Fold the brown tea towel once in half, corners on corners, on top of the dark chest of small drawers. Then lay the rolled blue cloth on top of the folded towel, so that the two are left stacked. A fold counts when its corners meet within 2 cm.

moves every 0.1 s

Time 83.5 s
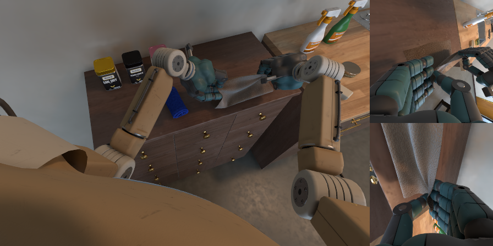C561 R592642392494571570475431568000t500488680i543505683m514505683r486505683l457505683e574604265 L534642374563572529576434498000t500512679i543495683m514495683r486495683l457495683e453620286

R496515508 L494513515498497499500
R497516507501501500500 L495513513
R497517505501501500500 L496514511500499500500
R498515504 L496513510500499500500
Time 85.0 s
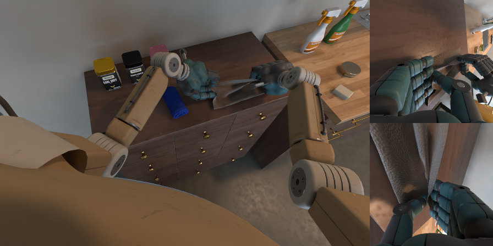C561 R589656398496570571476430567000t500488680i543505683m514505683r486505683l457505683e573601270 L531655385563572530574433504000t500511679i543495683m514495683r486495683l457495683e449618293

hold
hold
L500498498
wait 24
R501489495 L502492494
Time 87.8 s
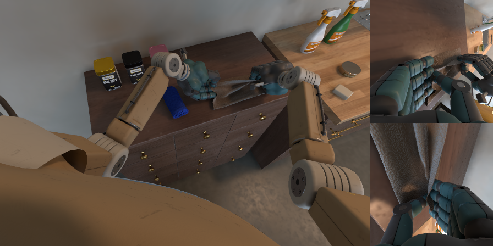C561 R589656398496570571476430567000t500488680i543505683m514505683r486505683l457505683e573601269 L531654384563572529574433504000t500511679i543495683m514495683r486495683l457495683e449618293

R502480493500499500500 L504485490500501500500
R503471489499498501500 L507478485501503501500
R504468486499497501500 L508476482502504501500
R505467483498497501500 L509475480503504501500
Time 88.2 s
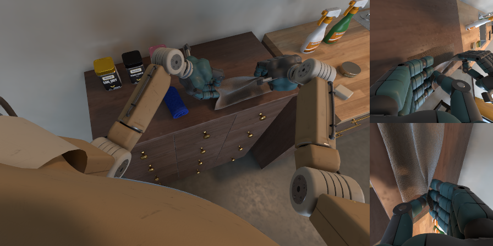C561 R591646394494570571475430567000t500488680i543505683m514505683r486505683l457505683e574603266 L533647379564572529575434500000t500511679i543495683m514495683r486495683l457495683e451619290

R507470480498497501500 L508477478503506502500
R508475476498497502500 L509479477506510503500
R510481472497497502500 L509482476509515503500
R511489469497497502500 L509484477513520504500
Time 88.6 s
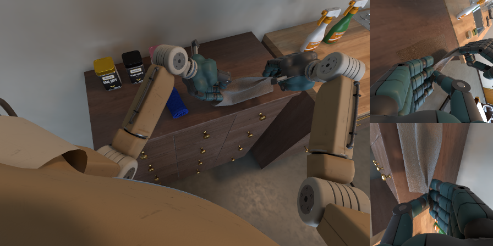C561 R594635385490573568474432569000t500488680i543505683m514505683r486505683l457505683e578606261 L537638370565572526576437483000t500511679i543495683m514495683r486495683l457495683e456620285

R511497468498497503500 L508487479517524505500
R509505470498498503500 L508491480519526505500
R508509473498499502500 L507494482519526504500
R507511476499499502500 L506496483520526504500
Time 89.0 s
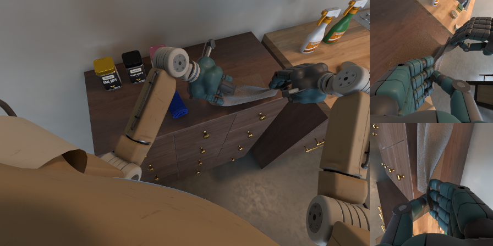C561 R598638371485574565474433570000t500488680i543505683m514505683r486505683l457505683e582610253 L540634361569569521563456436000t500511679i543495683m514495683r486495683l457495683e458621281

R506512478499499502500 L505497485520526503500
R505511481499499502500 L504498486518523503500
R504510485 L504498488515519502500
R503508488500499501500 L503498490511515501500
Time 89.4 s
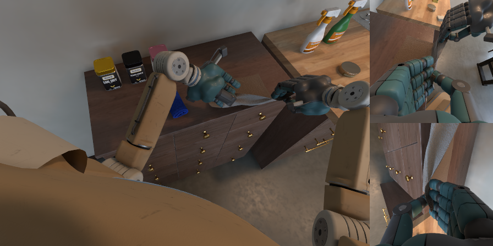C561 R600643364483574565475433570000t500488680i543505683m514505683r486505683l457505683e584613246 L542633356572567516539479411000t500511679i543495683m514495683r486495683l457495683e460622278

R502505491 L501499493508512501500
R500502494 L500499496505507501500
hold
hold
hold
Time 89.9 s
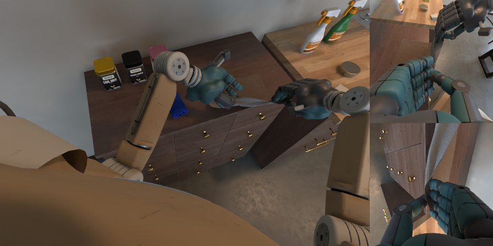C561 R601645362482574565475433570000t500488680i543505683m514505683r486505683l457505683e584614243 L543634355573567514532485406000t500511679i543495683m514495683r486495683l457495683e460622277

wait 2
R499498500 L498498499
hold
L498499500
hold
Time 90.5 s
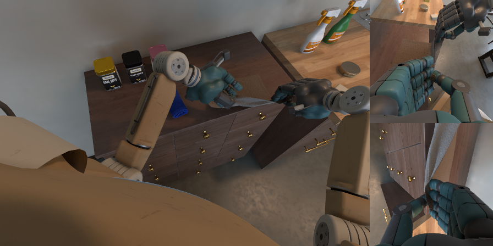C561 R601644363482574564475433570000t500488680i543505683m514505683r486505683l457505683e584614243 L542634355573567514532485407000t500511679i543495683m514495683r486495683l457495683e459622278

hold
hold
R495494504 L496497500496494499500
R491490510500501499500 L493496503492488499500
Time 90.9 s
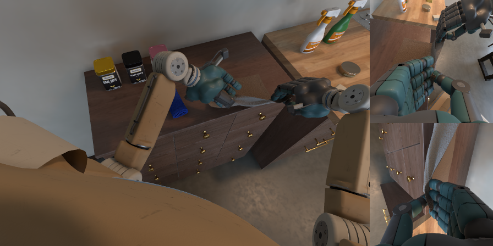C561 R600643364482574565475433570000t500488680i543505683m514505683r486505683l457505683e584613244 L541633355573567515537480409000t500511679i543495683m514495683r486495683l457495683e459622278

R487485515500502498500 L489496506487483498500
R485484518501503498500 L488496508484479497500
R485484520501504498500 L487497511482477497500
R486488519501505498500 L488499512481476497500
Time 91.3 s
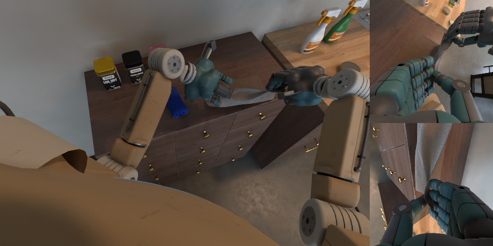C561 R594638372488574566477433571000t500488680i543505683m514505683r486505683l457505683e578612251 L537632360569569521561458433000t500511679i543495683m514495683r486495683l457495683e456622279

R488493519502505497500 L490502514480476496500
R491500518502505497500 L492505514481477495500
R493504516502504498500 L493507513483478496500
R495505513502503498500 L494508511486481496500
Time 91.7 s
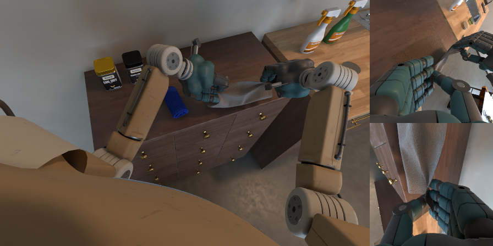C561 R591638380495573568479432571000t500488680i543505683m514505683r486505683l457505683e572610257 L534636366566571524575440471000t500511679i543495683m514495683r486495683l457495683e453621283

R496506509502502499500 L496507507489485497500
R497505506 L497505505491488498500
R499502502501501499500 L498502502495493499500
hold
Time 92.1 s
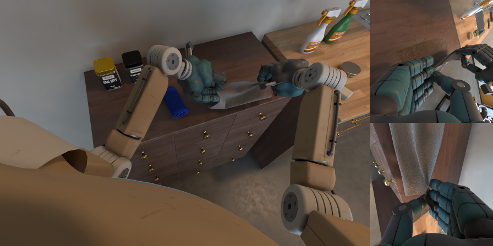C561 R590641383497572569479432570000t500488680i543505683m514505683r486505683l457505683e569610258 L533638368565572525576436488000t500511679i543495683m514495683r486495683l457495683e452621285

hold
L501498498501500500500
hold
R500498499
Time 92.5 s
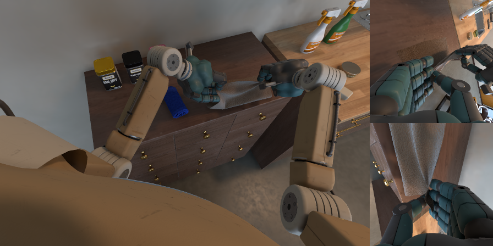C561 R590641383497572569479432570000t500488680i543505683m514505683r486505683l457505683e569610258 L533638368565572525576436488000t500511679i543495683m514495683r486495683l457495683e452621284

hold
hold
hold
R501498498 L501498498
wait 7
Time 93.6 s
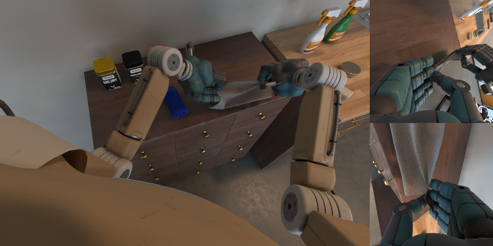C561 R590640383497572569479432570000t500488680i543505683m514505683r486505683l457505683e569610258 L533638368565572525576436488000t500511679i543495683m514495683r486495683l457495683e452621284

hold
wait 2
R497504501501500500500 L496504502498497499500
R494510504502500499500 L493510507496494498500
R494515508 L492515512496494498500
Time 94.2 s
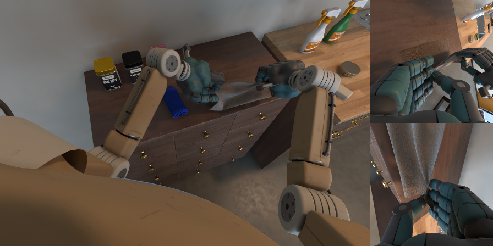C561 R589644385497571570478431569000t500488680i543505683m514505683r486505683l457505683e568610259 L531641371565572526575434495000t500511679i543495683m514495683r486495683l457495683e450621285

R495515510502501499500 L493516516497495499500
R496516510 L494517516498496499500
R497517509 L495516515
R498514506501500500500 L496515512500498500500
